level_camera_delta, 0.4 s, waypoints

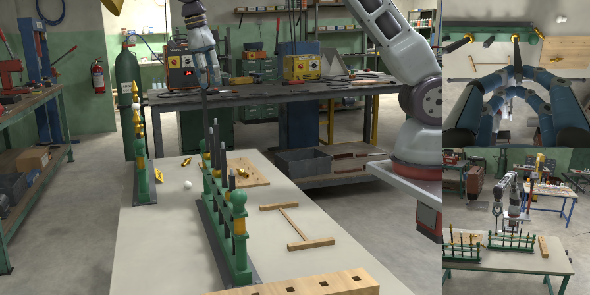R -37 115 1124, 17 98 4, -22 0 98, 5, tips 19 -7 145, 18 14 145, -18 3 145, -18 -6 145. Base. Camera 505, -1 26 96, 100 5 0

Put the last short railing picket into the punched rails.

R500506500500500500495t500532478i499451460m500454458r500545460 B500500500
